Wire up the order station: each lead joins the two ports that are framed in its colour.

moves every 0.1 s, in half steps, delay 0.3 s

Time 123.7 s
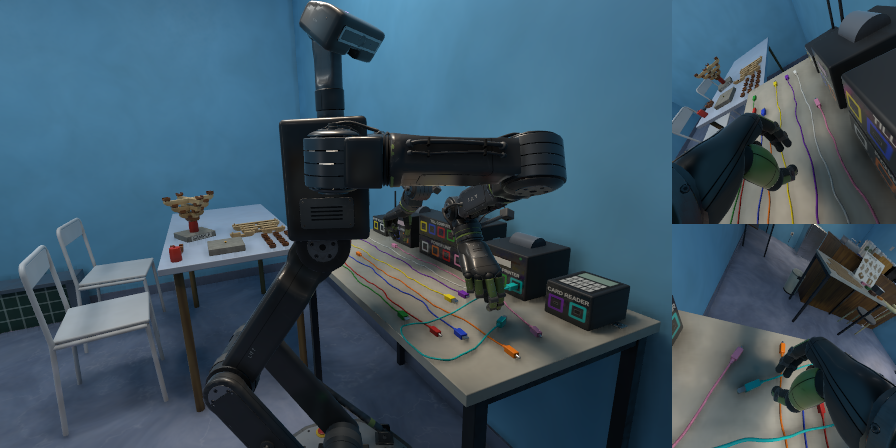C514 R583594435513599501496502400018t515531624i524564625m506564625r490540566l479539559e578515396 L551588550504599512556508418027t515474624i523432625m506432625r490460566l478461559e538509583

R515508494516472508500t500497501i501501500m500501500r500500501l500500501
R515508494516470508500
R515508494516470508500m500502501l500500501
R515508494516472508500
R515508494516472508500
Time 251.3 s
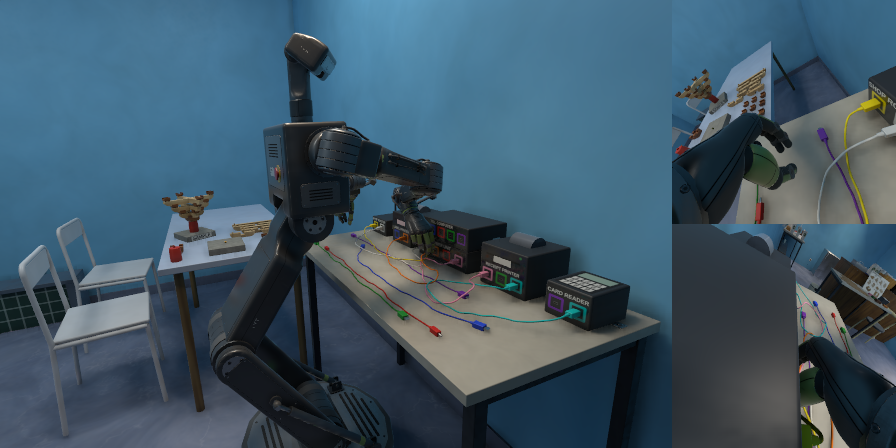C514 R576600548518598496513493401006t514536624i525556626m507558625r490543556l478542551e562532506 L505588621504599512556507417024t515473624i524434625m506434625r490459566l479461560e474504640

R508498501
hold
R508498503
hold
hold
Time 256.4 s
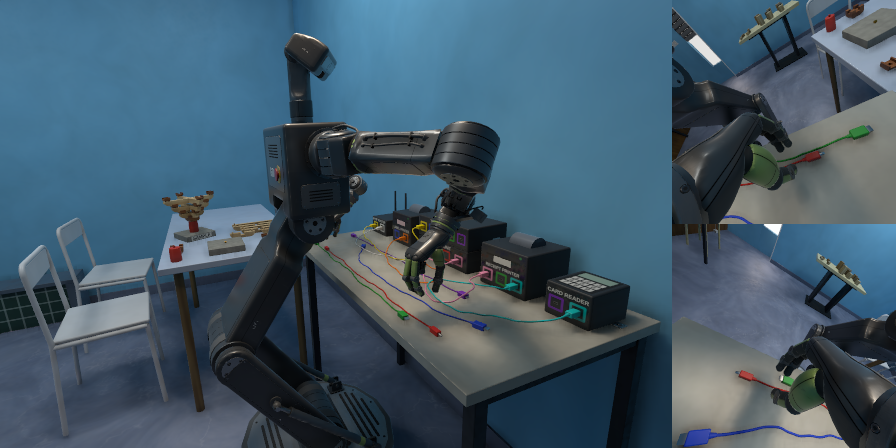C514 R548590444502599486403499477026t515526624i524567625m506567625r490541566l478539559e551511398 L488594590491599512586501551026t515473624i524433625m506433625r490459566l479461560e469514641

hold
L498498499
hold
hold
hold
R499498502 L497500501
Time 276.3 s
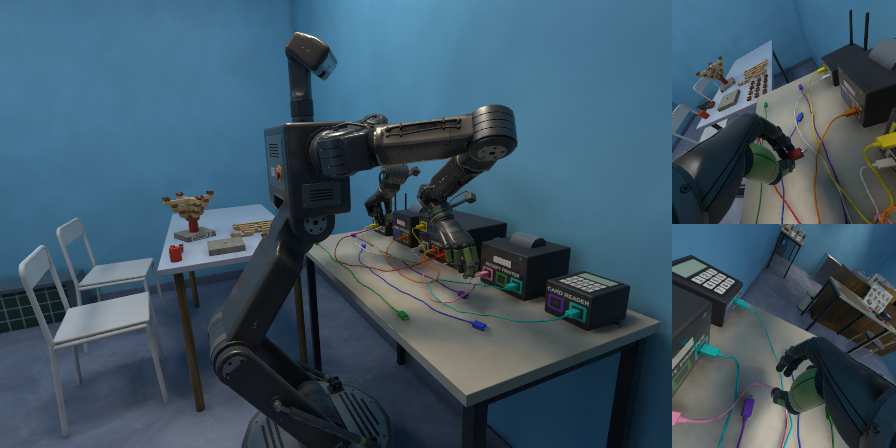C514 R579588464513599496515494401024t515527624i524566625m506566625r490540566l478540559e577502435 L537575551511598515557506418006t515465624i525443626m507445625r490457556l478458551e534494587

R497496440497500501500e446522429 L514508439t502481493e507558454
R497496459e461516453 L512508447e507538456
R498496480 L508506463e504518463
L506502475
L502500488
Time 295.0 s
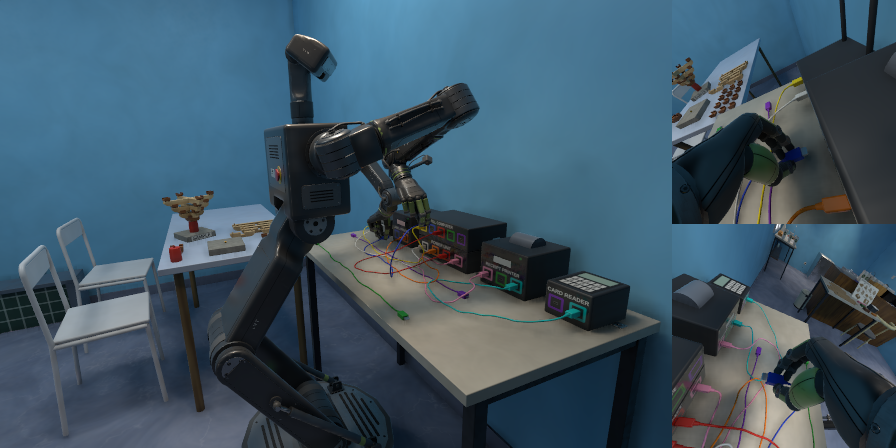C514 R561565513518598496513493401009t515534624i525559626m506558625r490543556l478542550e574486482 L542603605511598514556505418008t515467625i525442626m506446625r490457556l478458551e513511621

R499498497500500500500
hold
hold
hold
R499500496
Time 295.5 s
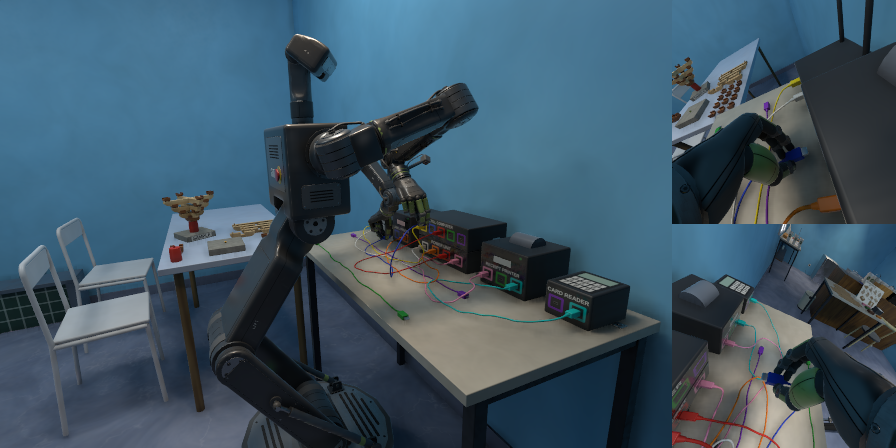C514 R561565513518598496515494401009t515534624i525559626m506558625r490543556l478542550e574485483 L543603605512598514556505418009t515468625i525442626m506446626r490457556l478458551e513511621

R500500494 L499498496
hold
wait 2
L508494507500512500500
L516492514499522502500
L519492513501516503500
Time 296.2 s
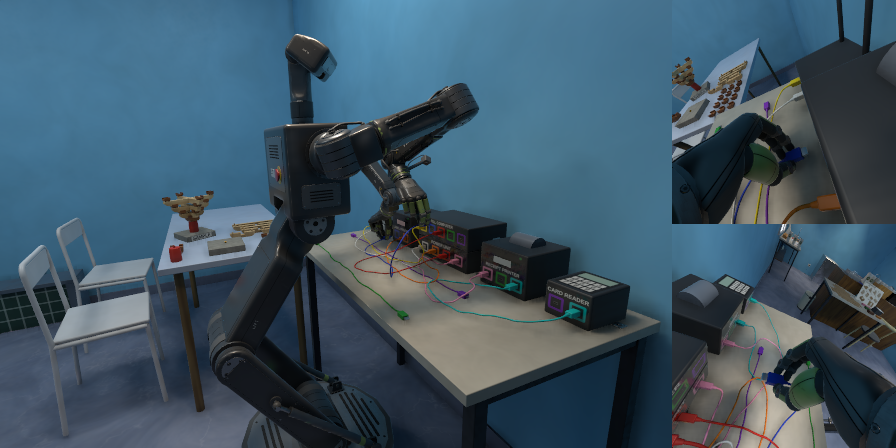C514 R562565513518598496515494401009t515534624i525559626m506558625r490543556l478542550e574486482 L543603605512598514556505418009t515468625i525442626m505446626r490457556l478458551e513511621

L520496509
L519498506501502498500
L515498505
L508494501
L503492497
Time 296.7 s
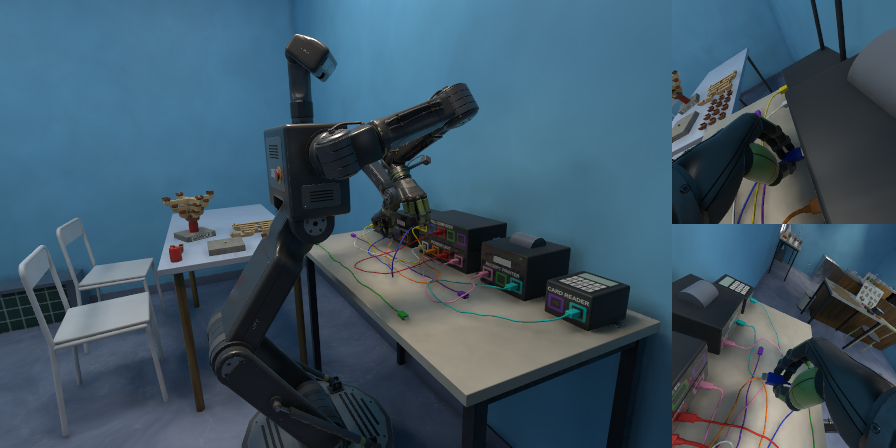C514 R561565513518598496515494401009t515534624i525559626m506558625r490543556l478542550e574486482 L547602608512598513547506412009t515468625i525442626m505446626r490457556l478458551e513510621

L503492497t502477492i497512496m500511495
L504494495t503474490i497513495m500512494
L505494497t503472489i496515494m500513493
L506496500
L506496502
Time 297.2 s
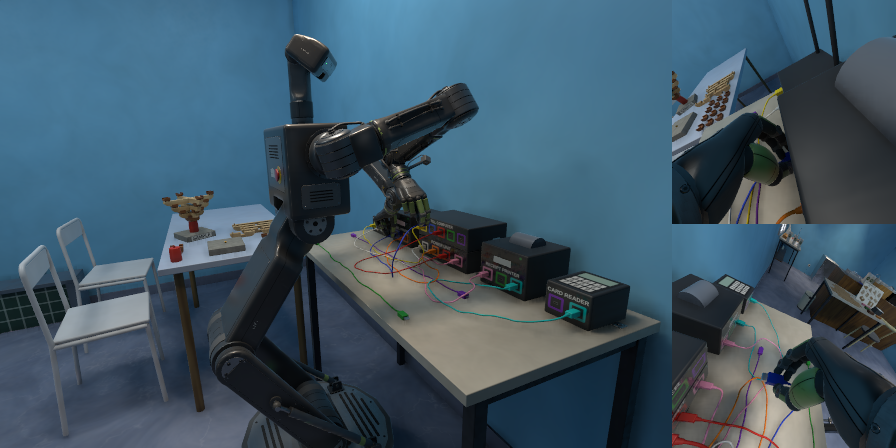C514 R561565513518598496515494401009t515534624i525559626m506558625r490543556l478542550e574486482 L550601609512598513547506412009t515467625i525442626m505446626r490457556l478458551e514510620

L506496500
L506496500
hold
hold
L511494499
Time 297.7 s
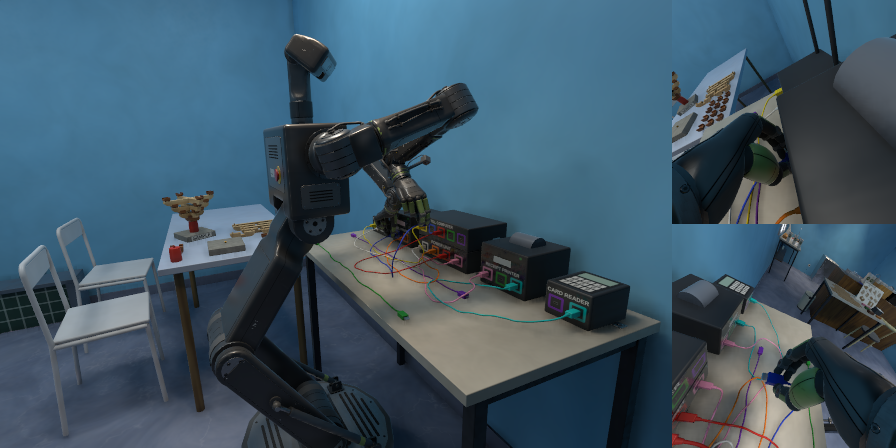C514 R561565513518598496515494401009t515534624i525559626m506558625r490543556l478542550e574486482 L550601609512598513547506412008t515467625i523442626m507446625r490457556l478458551e514510620

L515492499
L520492496
L522492497
L525492496
L523492495
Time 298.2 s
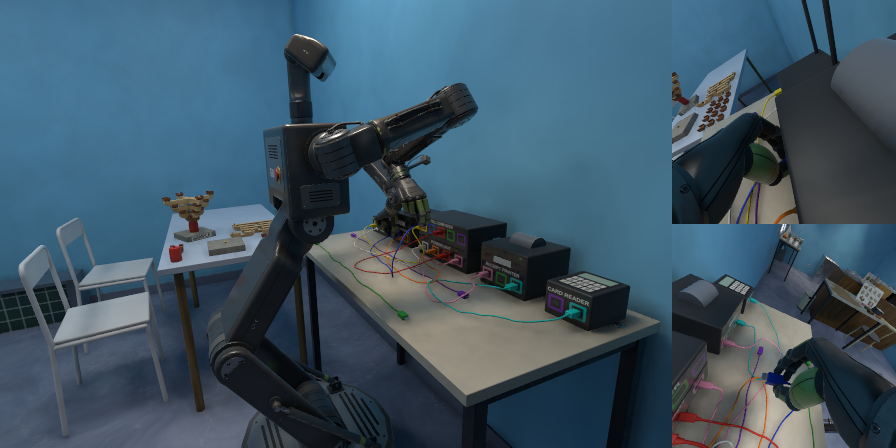C514 R561565513518598496515493401009t515534624i525559626m506558625r490543556l478542550e574486482 L550601609511599513547506412008t516467625i523442626m507446625r490457556l478458551e514510620

L520494496
L519494500
L520494503
L520494503
hold
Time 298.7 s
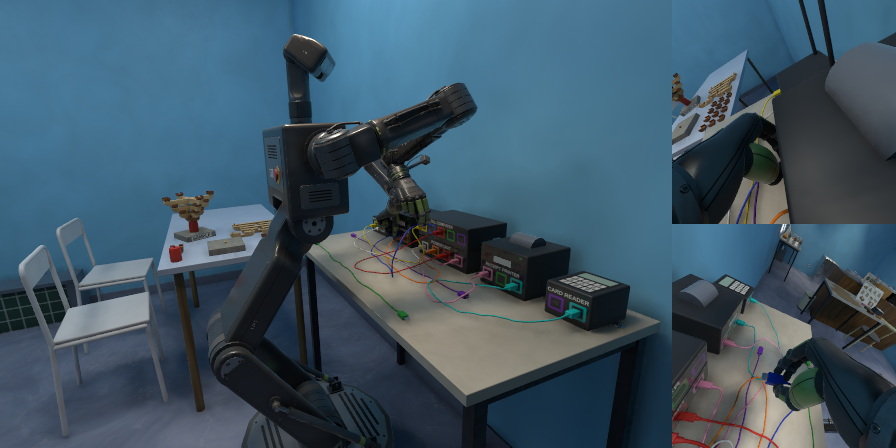C514 R561565513518598496515493401009t515534624i525559626m506558625r490543556l478542550e574486482 L551601609510599513547507412008t516467625i523441626m507446625r490457556l478458551e515510619

hold
L509496499501500498500t502476491i498514495m498511495r500501500l500500501
L499496497500500500500t501488496i499505498m499501498r500500503l500500503
L497498497t500502499i500495499m500490500r501504506l501502506
L497496495t500508500i500491499m501487500r500502505l501502507
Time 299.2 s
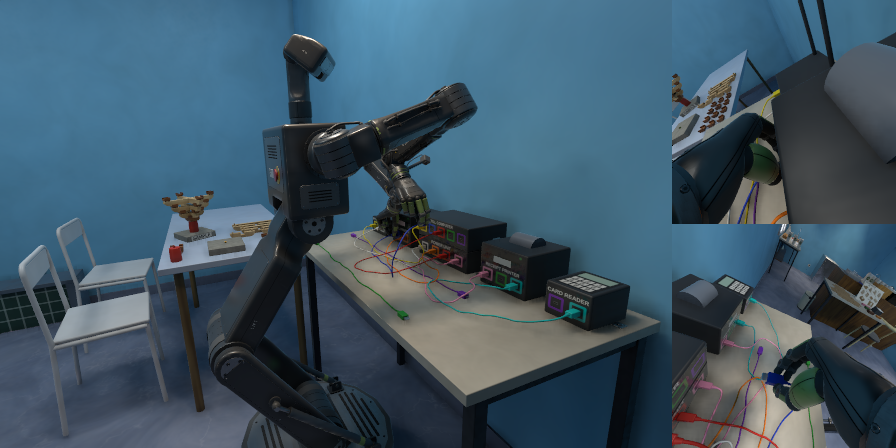C514 R561565513518598496515494401009t515534624i525559626m506558625r490543556l478542550e574486482 L551601609510599513547507412008t515467625i523441626m507446625r490457556l478458551e515510619

L493486496t500509500i500491499m500487501r500501503
R496498501 L489476494m500491501r500500502l501501503
R496504511 L477468492t500503500i500498500m500497500r500500502l500500502
R495512526 L459460490m500501500r500500502
R495518547 L434460495499496502500t500499500r500500502l500500501
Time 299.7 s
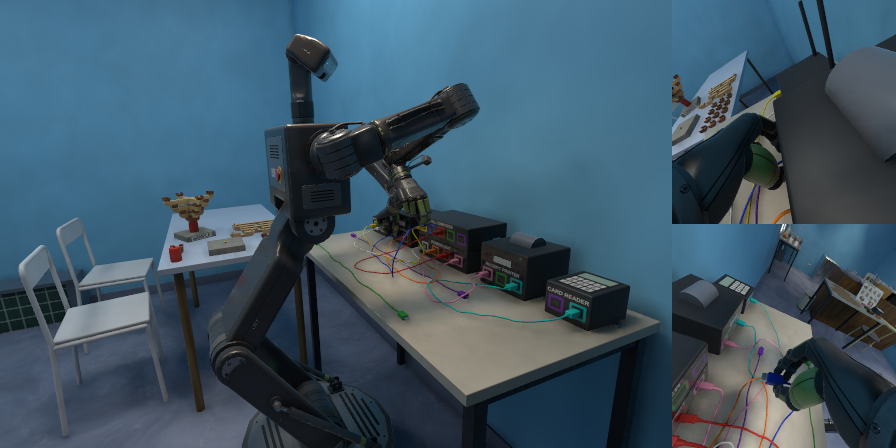C514 R562565513518598496515494401009t515534624i525559626m506558625r490543556l478542550e574486482 L551599609510599513547507412026t515474624i524432625m506432625r490459562l479460558e514509620

R492524561 L412466504t500499500i500501500r500500502
R492528567502502501500 L408478530499494502500
R492528567t503524491i497486495m499488495e490556549 L412488555499492504500e422484543
R493528565e492574542 L411494558498492506500e411490544
R493528563e488578540 L410494548499492504500e394514546
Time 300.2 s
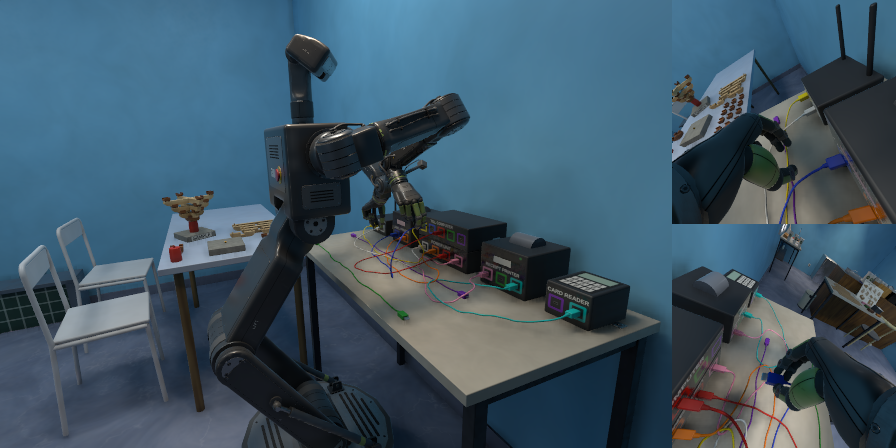C514 R561570525518598496515493401009t515534624i525559626m506558625r490543556l478542550e572490492 L535590609509599513549507413028t515475624i524432625m506432625r490460565l478461560e506503626

R493526563503502499500t503525490m500488494e480576542 L416494537499494502500e395528536
R495526559e475568542 L425496529501494504500e404524529
R511520544e480544529 L442494521e427518515
R528512529e485522518 L460494512501496503500
R533506515e492512510 L480496504e473506504
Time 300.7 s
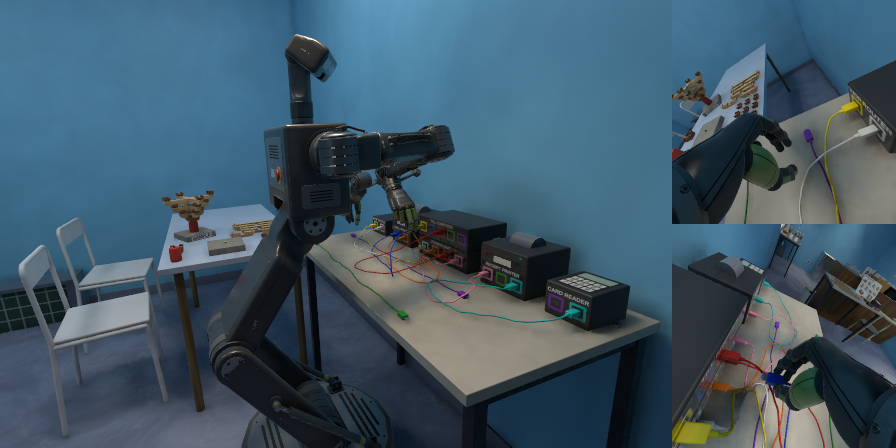C514 R559578543518598496513494401009t515534624i525558626m506557625r490543556l478542550e568508504 L511589623506599511554507416027t515474624i524432625m506432625r490460566l479461560e479504639

R528504510 Le489504502
R520504505 L499500497500500500500
R511496504
R506498502
R501498498
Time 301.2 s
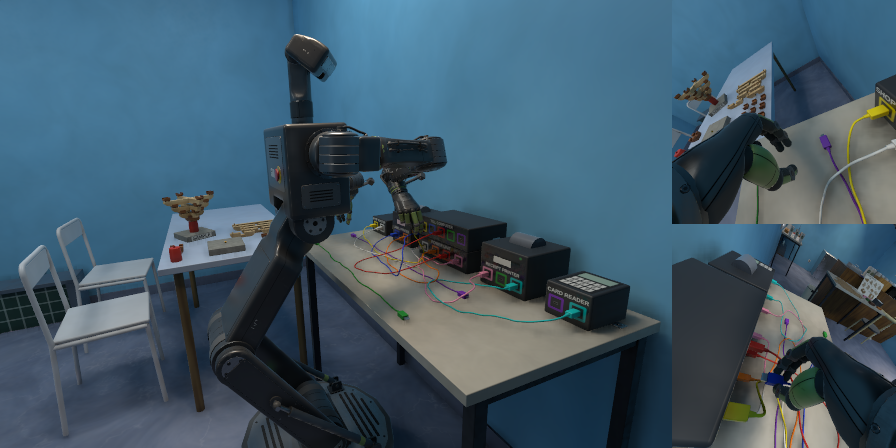C514 R566582550518598496513494401009t515534624i525558626m507557625r490543556l478542550e565516508 L504588626504599512556508418027t515474624i524432625m506432625r490460566l479461560e467506641

hold
hold
R509498499
R520498503500498500500e497508501
R524498504e498510506
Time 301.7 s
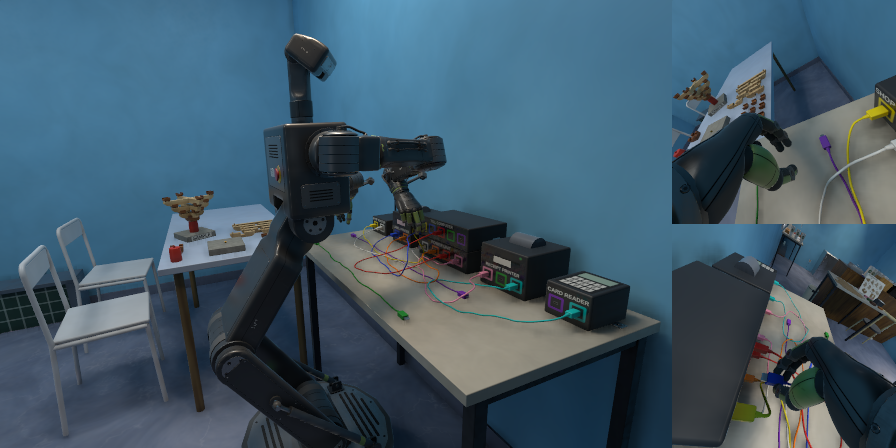C514 R567582551518598497513494401009t515534624i525558626m507557625r490543556l478542550e564515509 L504588626504599512556508418027t515474624i524432625m506432625r490460566l479461560e467506641

R523500506e496506507 Le496504501
R517498506e494506506
R513494504501500498500
R506500500
R502496501t503522492i496487495m499489495
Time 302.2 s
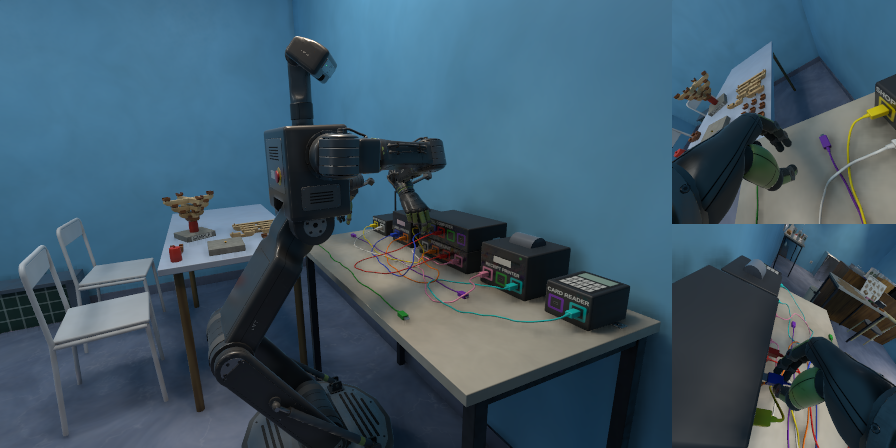C514 R573582552518598497514494401009t515534624i525558626m507557625r490543556l478542550e564517509 L504588626504599512556508418027t515474624i524432625m506432625r490460566l479461560e467507641

R501492503t503524491i496486495
R501492504t503525490m499488494
R503494503i497485494
R504496499t503525490
R507496498
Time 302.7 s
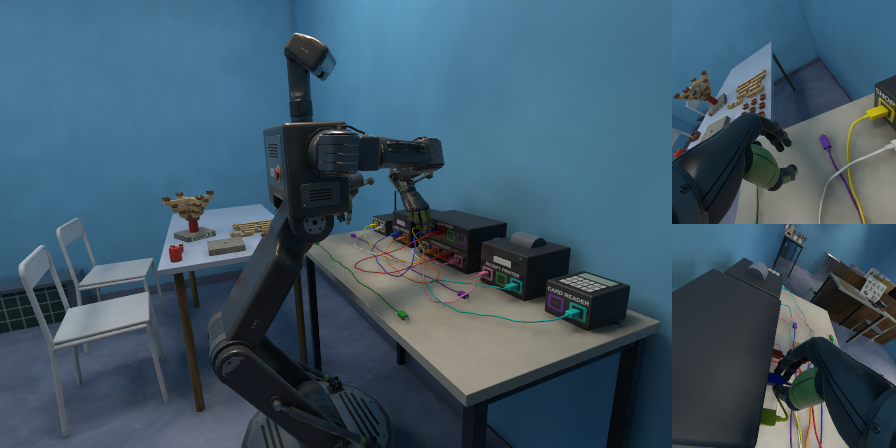C514 R574582553518598496514494401009t515534624i524559626m506558625r490543556l478542550e563517510 L504588626504599512556508418027t515474624i524432625m506432625r490460566l479461560e468505641

hold
R506496500
hold
hold
hold
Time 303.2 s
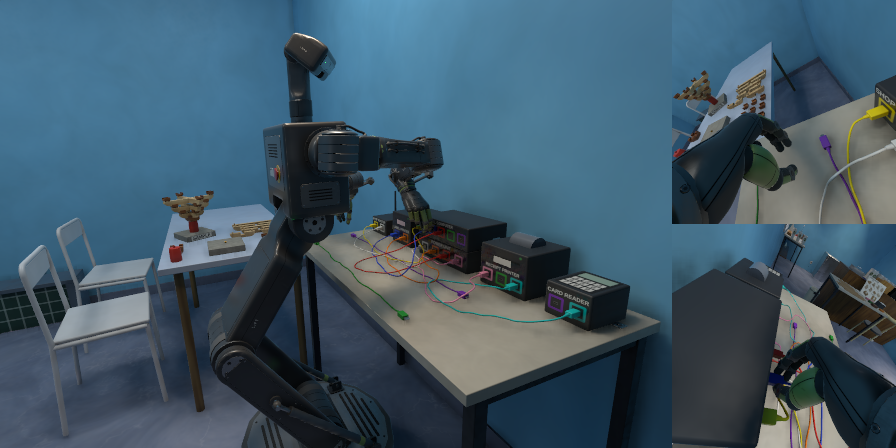C514 R574582553518598496514494401009t514534624i524559626m506558625r490543556l478542550e563517510 L504588626504599512556508418027t515474624i524432625m506432625r490460566l479461560e468505641

R509494505
R512492508
R513492511
R515492511
R518492515 L500498500
R520492515
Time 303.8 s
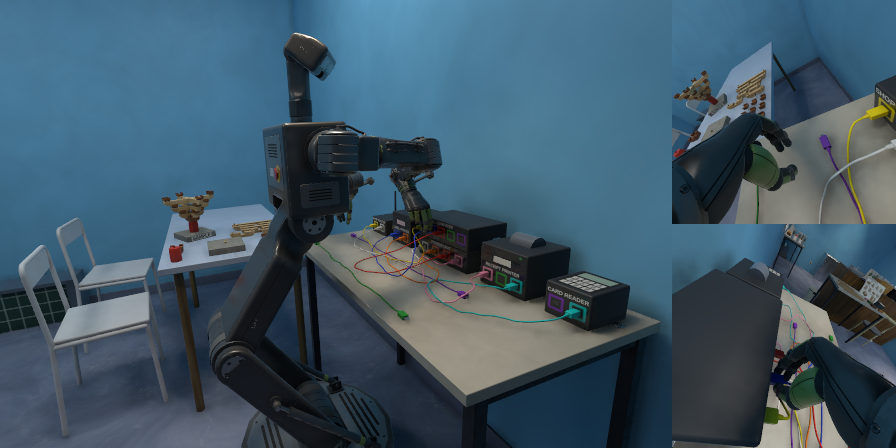C514 R575581554517598496514493401009t514535624i524560626m506558625r490543556l478542550e562517511 L504588625504599512556508418027t515474624i524432625m506432625r490460566l479461560e468505641

R515494511
R516494508
R517494506
R520494505
hold
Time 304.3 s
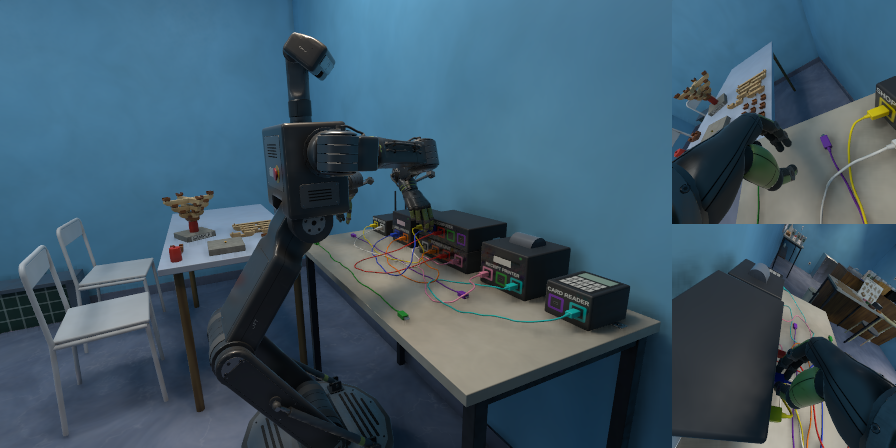C514 R575581555516599495514493401009t515537623i525562627m505560626r490543556l478542550e561517513 L503588625504599512556508418027t515474624i524432625m506432625r490460566l479461560e468505641

hold
hold
R506496500501500496500t503519492i497484494m500487494r500500501l500500501 L506500500500494500500t500497499m500502499
R497498497501500498500t502507497i498493497m501495497r500498503l501498502 L508502503500486500500t501492499i500503500m500504499r500500499l500500498
R497498497500500500500t501494500i499503498m501505499r500499505l501498504 L508502503500480500500t500497499i500501500m500502499r500500501l500500499
R496496499t500490501i500507499m501509500r500498506l501498505 L506502502501476498500t500493498i500503499m500504499r500500498l500500498
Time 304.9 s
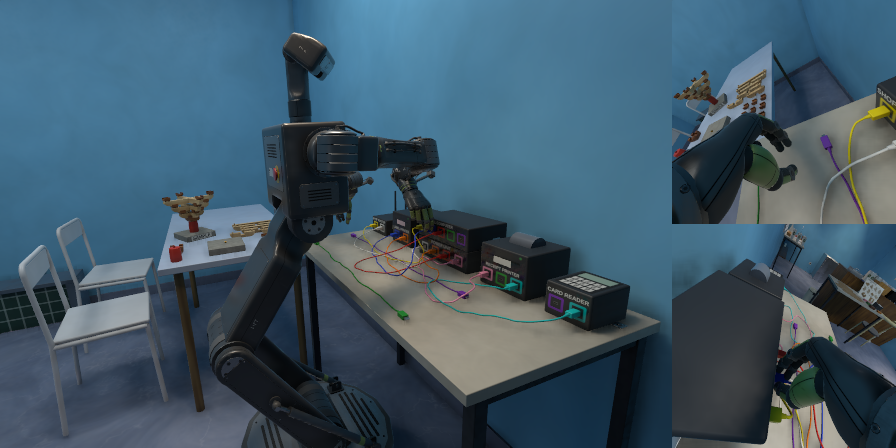C514 R576581555516599495514493401009t514537623i525562627m505560626r490543556l478542550e561517512 L503588626504599512556508418027t515474624i524432625m506432625r490460566l479461560e468505641

R495488496t500489501i499507499m500509501l500499504 L506502502501474498500t499504501i500499500m500498501r500500501l501500501
R489478494i500506500m500508501r500500502e501476503 L506500500501472498500
R481470487500502500500t500497500i500502500m500502500r500500502l500500502e504468499 L506500500501472498500
R469466479500506500500r500500502e511466493 L508502503501472498500e511506498
R455474459502518501500i500499500m500498500l501500502e518472479 L508502503501472498500e516498497
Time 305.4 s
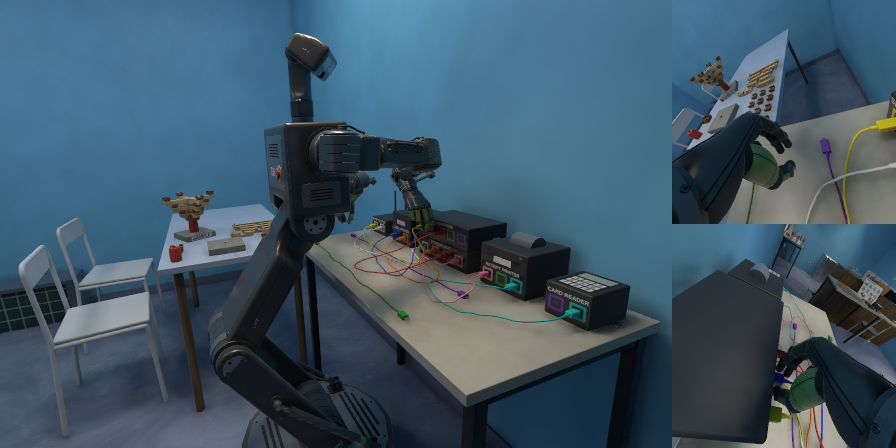C514 R575581555516599495514493401024t515528624i524567625m506567625r490541562l479539556e562516512 L506589627503599513571507430018t515468623i524435624m506436624r490460565l478461558e471506640

R448484442502530501500t500501500i500501500m500501500r500499502l501500502e524482468 L508502503501472498500
R464496437502536501500t500507499i499498500m500498499e528500461 L508502503501474498500
R488496441502536501500t500501500i500498500m500498500e529508457 L508500503501474498500
R506498445502536501500t501508498i499496499m500495499r500500499l500500499e529510451 L508502503501472498500
R512502445502536501500t500498500i500501500m500501500r500500501l500500501e527500452 L508504503501472498500e504504499
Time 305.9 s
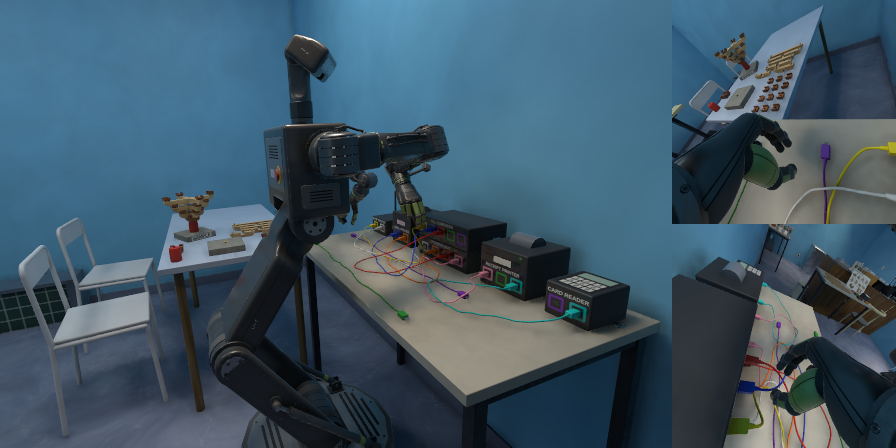C514 R566574547516598494501494400029t515525624i524569625m506569625r490541565l479539558e566508507 L508591628500599514587506452025t515473624i524433625m506433625r490460566l479461560e475507640

R517500443502536501500t500498501i500500501m500500501e522478453 L507502504501472498500e509508499
R522498442500536500500m500501501r500500501l500500501e519462451 L507500504501472498500
R522498442500536500500e516466453 L506502502501474498500
R522498442503536499500e517478443 L506502502501474498500
R521496439503536499500 L508502503501472498500
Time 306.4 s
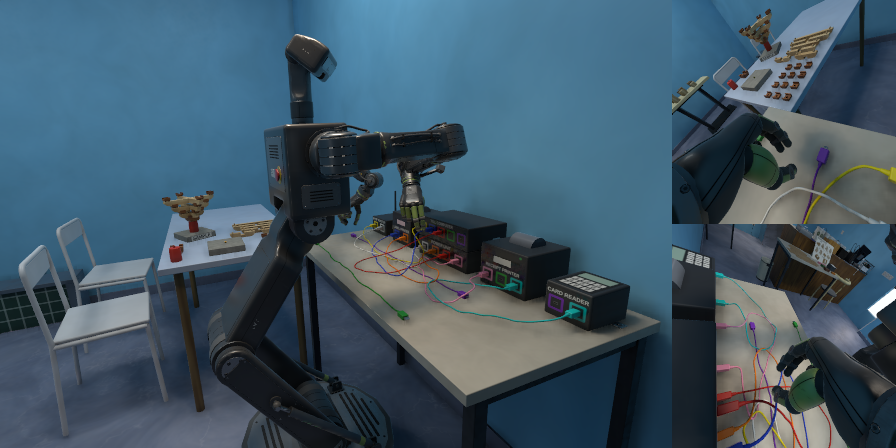C514 R566574532514599491467496406024t515529624i523568625m506567625r490540566l479539560e574507493 L510592630498599514597505476025t515473624i524433625m506433625r490460566l479461560e477508639

R519498437502536501500 L508502503501472498500
R521498433502536501500 L508500503501474498500
R521500433502536501500 L508502503501474498500
R518504434500534500500 L508502503501472498500
R515514437501534498500 L507502504501472498500
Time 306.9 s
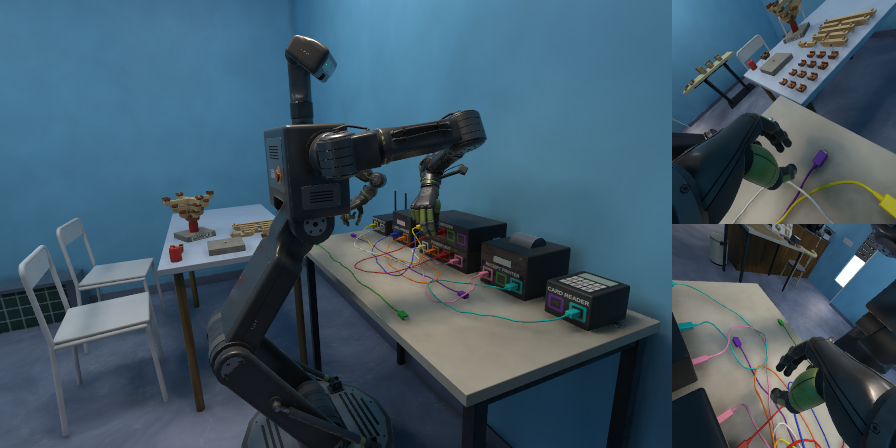C514 R572574516511599488437497422025t515527625i524567626m506567625r490540566l479539560e579501476 L512593631496599514600504503025t515473624i524433625m506433625r490460566l479461560e478510639

R512524441503536499500 L507502504501472498500
R510534444503536499500 L506502502501472498500
R509544448503534499500 L506502502501474498500
R506548451502534501500 L507502504501474498500
R505548455502532501500 L507502504501476498500
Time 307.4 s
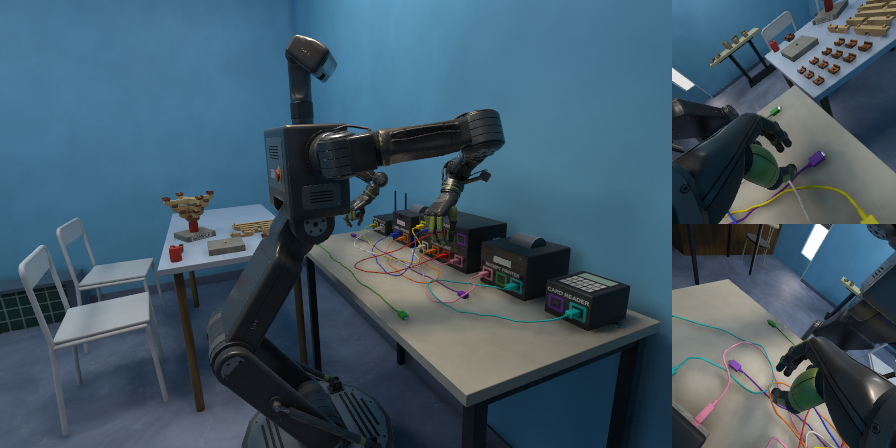C514 R577577499507599486415499448025t515527625i524567626m506567625r490540566l479539560e580503455 L514594632494599513596502529025t515473624i524433625m506433625r490460566l479461560e479511639

R504548463501526498500 L506500502501480498500
R503538472501520498500 L502500501500484500500
R500524481502514501500 L500500500500488500500
R499512489
R499502496500502500500
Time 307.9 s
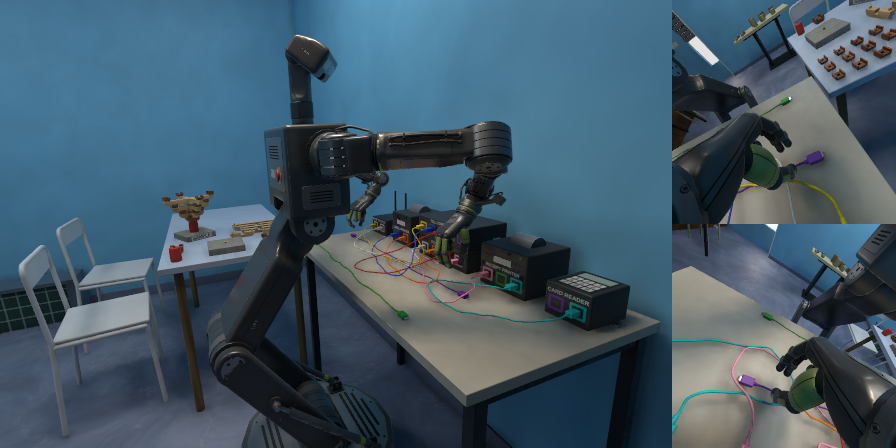C514 R578591486503599486403500476025t515527625i524567626m506567625r490540566l479539560e579510442 L517595634492599512586501550025t515473624i524433625m506433625r490460566l479461560e479513639

hold
hold
hold
hold
R498496499
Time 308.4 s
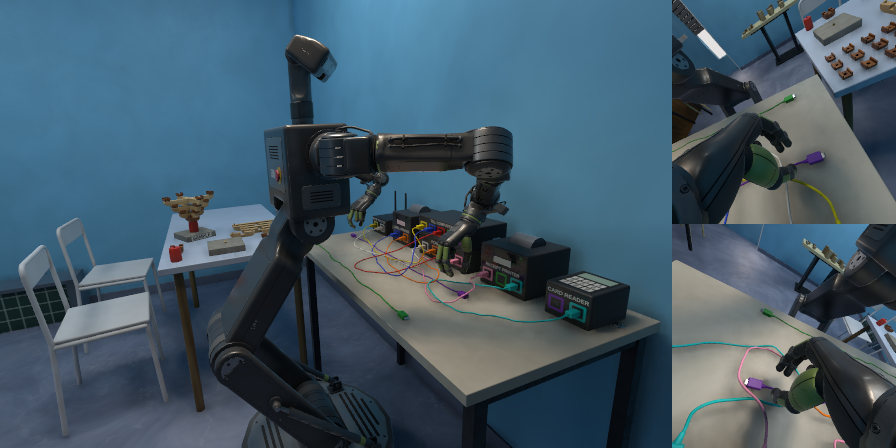C514 R579594484502599486401499483025t515527625i524567626m506567625r490540566l479539560e578512439 L517596634491599511584501555025t515473624i524433625m506433625r490460566l479461560e479513639

hold
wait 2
R503506491500492500500
R506516481500484500500
R510524472501478498500
R512530466501472498500
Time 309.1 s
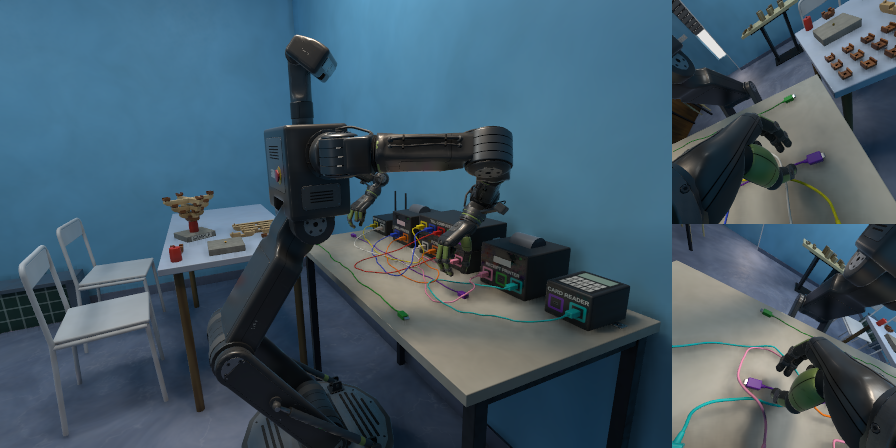C514 R579594484502599486402499482025t515527625i524567626m506567625r490540566l479539560e578512439 L517596634491599511584501555025t515473624i524433625m506433625r490460566l479461560e479513639

R508532471500476500500
R506528481500486500500
R503524491500494500500
R499520496
R499512497
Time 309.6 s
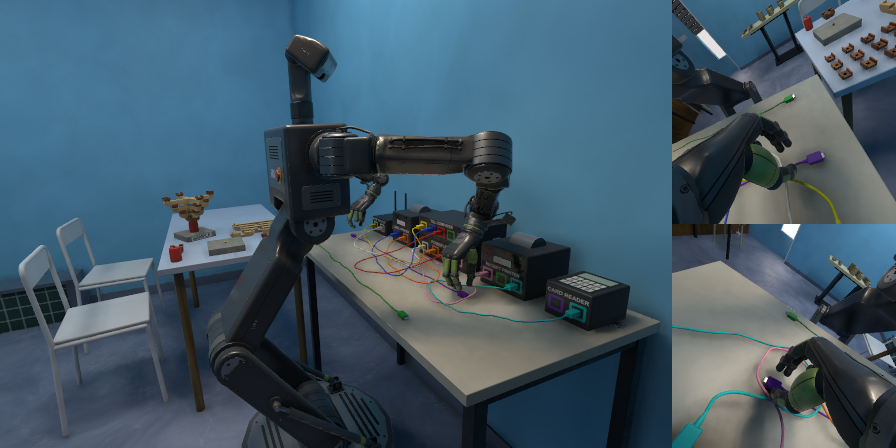C514 R582602477505599487407500462025t515527625i524567626m506567625r490540566l479539560e578515440 L517596634491599511584501555025t515473624i524433625m506433625r490460566l479461560e479513639

R498508499
hold
hold
Rt500506500i500493500m500495500
hold
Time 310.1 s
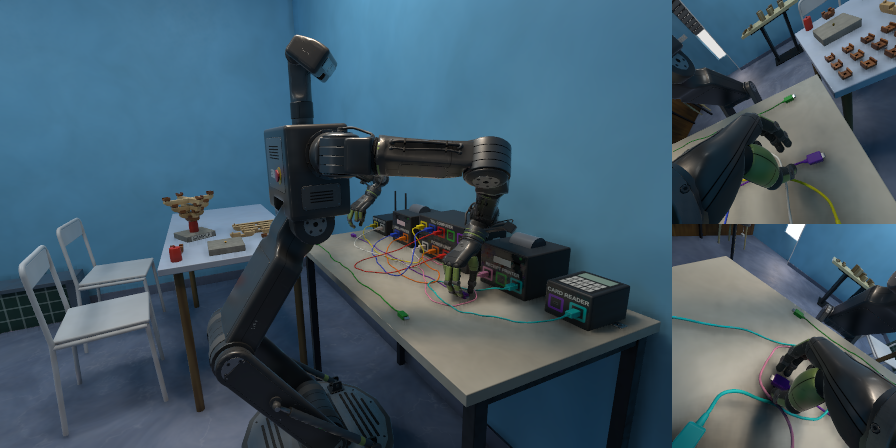C514 R582606476505599487408500461025t515527625i524567626m506567625r490540566l479539560e578517441 L517596634491599511584501555025t515473624i524433625m506433625r490460566l479461560e479513639

R499498497t500506500i500493500m500495500
Rt500506500i500493500m500494500
Rt500501500i500498500
Rt500504499i500495499m500498499
Rt501512497i499492498m500495498r500500498l500500498
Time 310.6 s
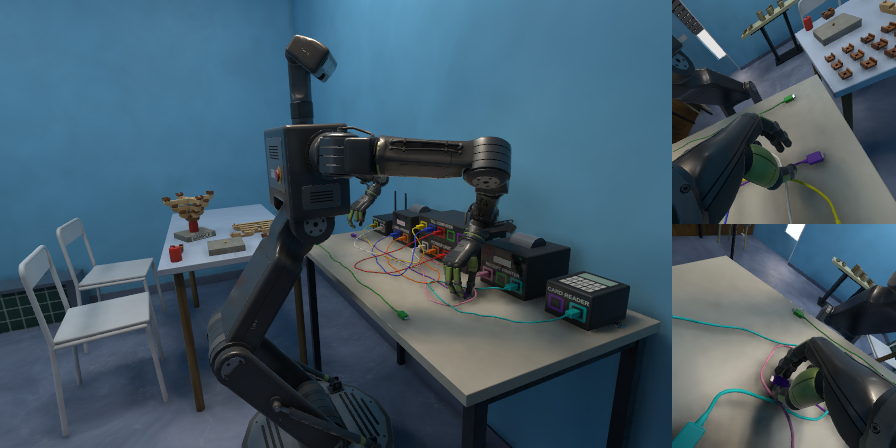C514 R582606476505599487408500461015t515531625i524561626m506562626r490540566l479539560e578517441 L517596634491599511584501555025t515473624i524433625m506433625r490460566l479461560e479513639

Rt502518495i498489497m499492497r500500497l501500497
R499498497t502519494i498489496m499491496
R492488493r500500497l501501497
R486480487t502519494r500500497
R486494485l501500497
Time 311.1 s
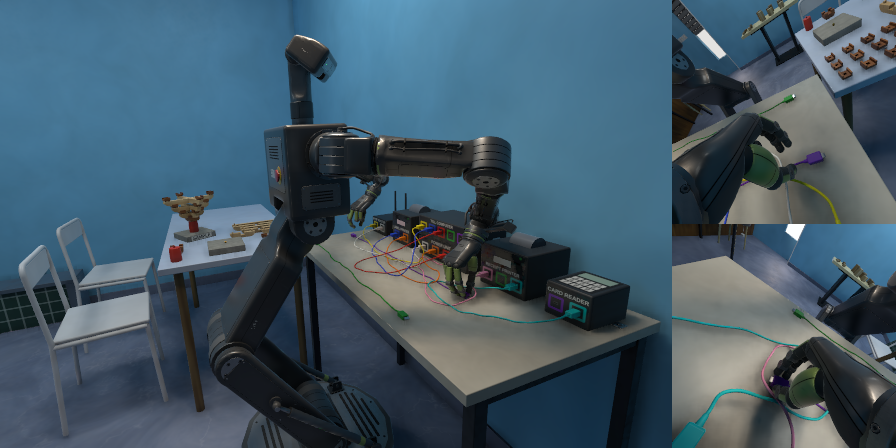C514 R582606476505599487408500461012t515532625i524558627m506560626r490540564l479539558e578517441 L517596634491599511584501555025t515473624i524433625m506433625r490460566l479461560e479513639

R487514487m500492497r500500497l500500498
R492514493
Rl500500498 L500498500
Rt502513496i498495498m499496498r500500501l501500500
Rt501503498i499503499m500503499r500501504l501499502
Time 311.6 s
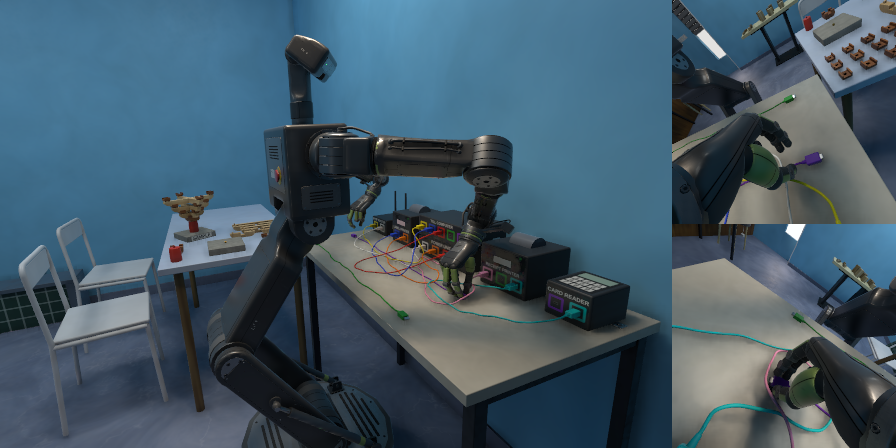C514 R579606474505599487408500461012t514532625i524557626m506559625r490540560l479539554e577517438 L517596634491599511584501555025t515473624i524433625m506433625r490460566l479461560e479513639

Rt501496499i499509499m500507500r500500504l500500506
Rt501494499i500509499m500507500l500500505
Rt501494500i500508500m500506500r500500502
Rt500497500i500503500m500502500r500500502l500500502
Rl500500501
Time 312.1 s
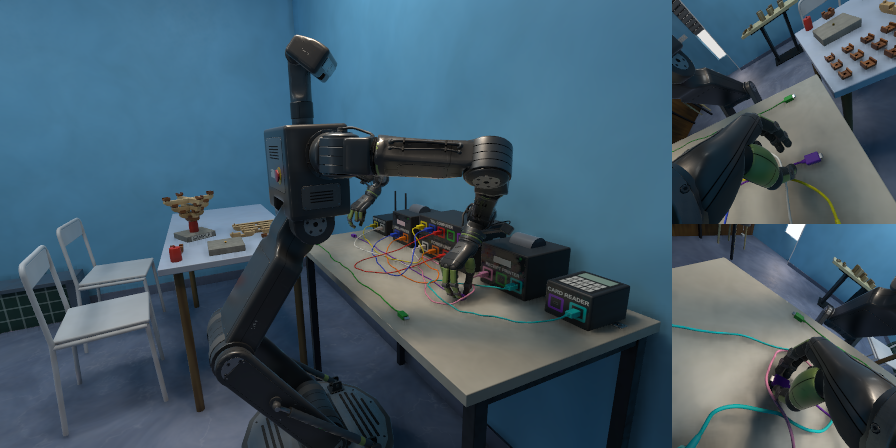C514 R579606474505599487408500461018t515531624i524563625m506564625r491540563l479539557e577517438 L517596634491599511584501555025t515473624i524433625m506433625r490460566l479461560e479513639

Ri500499500r499500502
R499492497
R498486499
R495480509500506500500
R492476518500514500500
R488478523501518498500
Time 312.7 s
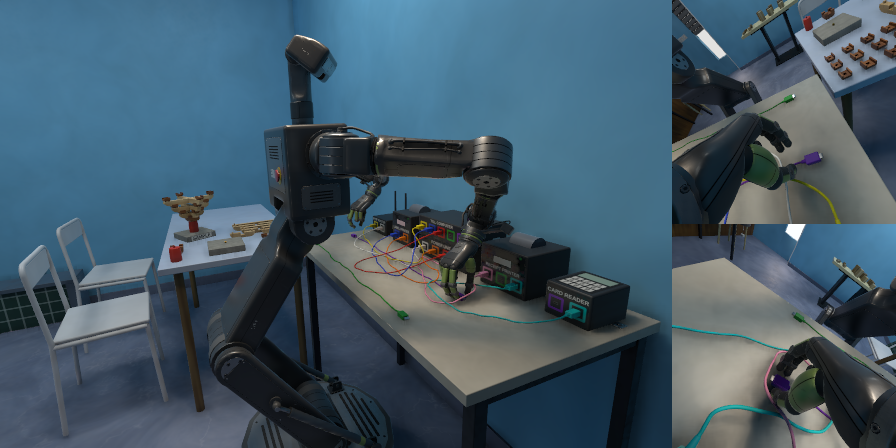C514 R579606473505599487408500461026t515526624i524568625m506567625r490540566l479539560e577517437 L517596634491599511584501555025t515473624i524433625m506433625r490460566l479461560e479513639

R487486527500520500500
R488490523500518500500
R490492516500514500500
hold
hold
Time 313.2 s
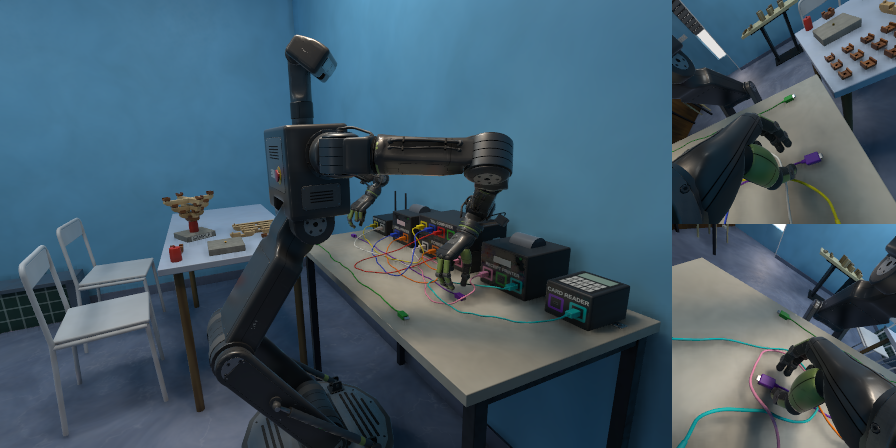C514 R577601479504599486404500473026t515526624i524567625m506567625r490540566l479539560e578515438 L517596634491599511584501555025t515473624i524433625m506433625r490460566l479461560e479513639

hold
hold
hold
R499500497
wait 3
R503502491 L494508504502498501500
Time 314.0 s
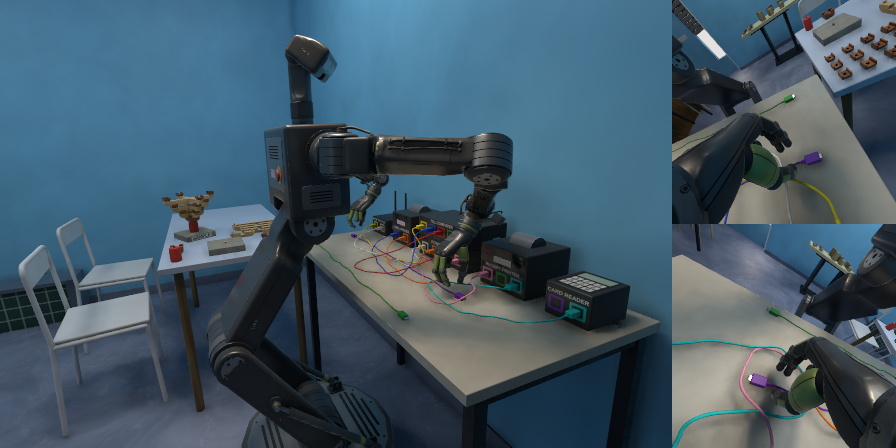C514 R576600481503599486402500478026t515526624i524567625m506567625r490540566l479539560e578515438 L517596634491599511584501555025t515473624i524433625m506433625r490460566l479461560e479513639

R508506482 L492520512503496499500
R510514478 L490532518501494498500
R508520482 L489540520501494498500
R504522489 L492538512e512510496
R501520496 L497530503500498500500e516512495
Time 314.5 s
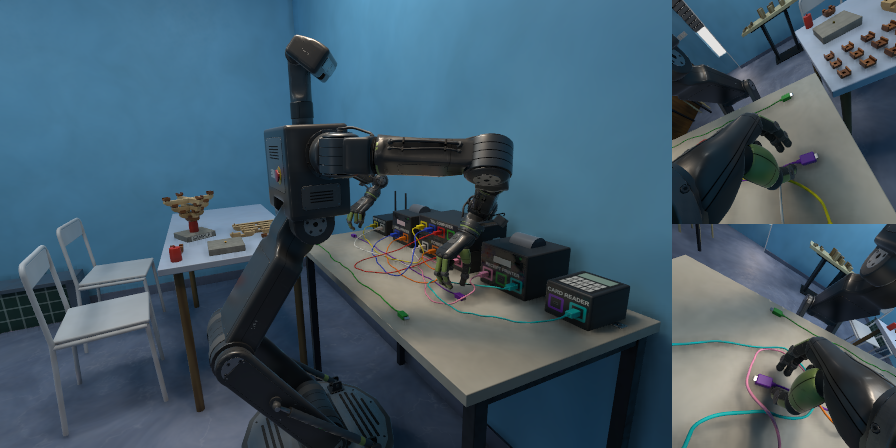C514 R577601479503599486402500478026t515526624i524567625m506567625r490540566l479539560e577516437 L516599636492599512582500557025t515473624i524433625m506433625r490460566l479461560e479514639

R498514499 L498520499e512508496
R496508499 L497512497e505508497
R497504497 L497504497
R497504497 L497504497
hold
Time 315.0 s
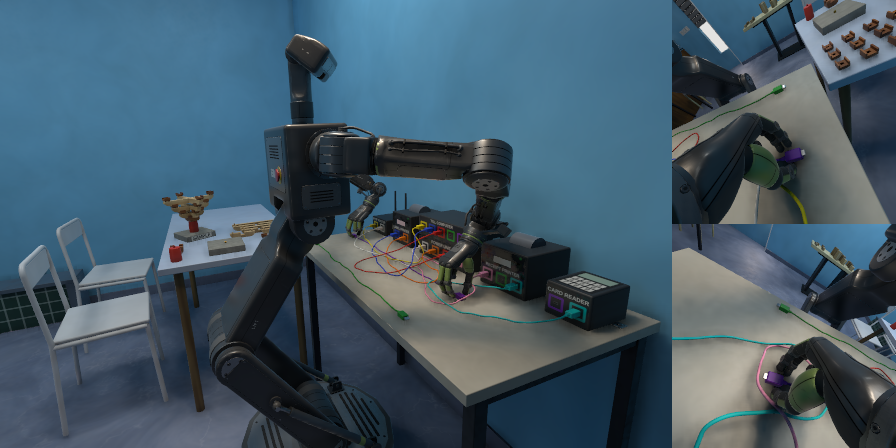C514 R578607477503599486402500478026t515526624i524567625m506567625r490540566l479539560e577518437 L515608638491599511581500559025t515473624i524433625m506433625r490460566l479461560e481518638

hold
Rm500502501 Lm500498501
hold
Rt500504500i500496500m500497501 Lt500494500i500504500m500503501
hold
Rt500504500i500495500m500496501 Lm500504501
Rt500504500i500495500m500496500 Lt500495500i500504500m500505500
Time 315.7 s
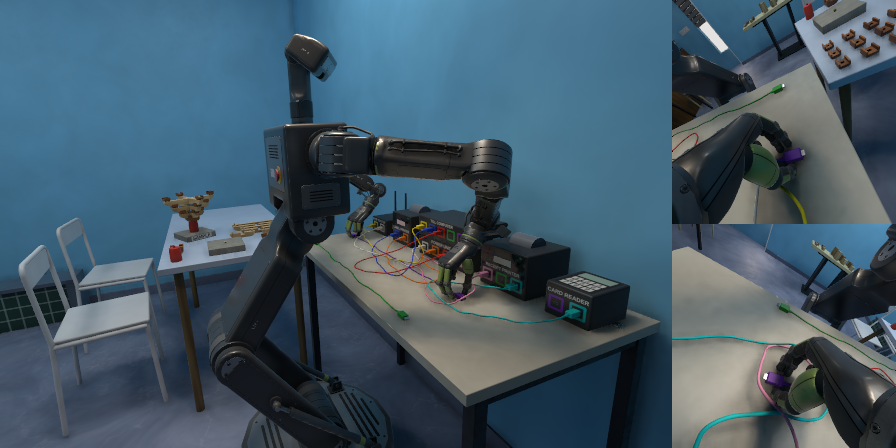C514 R578607477503599486402500478025t515526624i524567625m506566624r490540566l479539560e577519437 L514608638491599511581500559025t515473624i524433625m506434625r490460566l479461560e481518638

Ri500495500m500495500 Lt500495500i500504500m500505500
Rt500504500i500495500m500495500 Li500504500m500505500
Rt500499500i499500500 Lt500501500i500499500m500505500
Rt500501500i500499500m500500501 Lt501495498i499502499m500501499
Rt501510497i499495498m500497499r500501499l500500499 Lt502484495i499507498m499505498r500500498l500500498
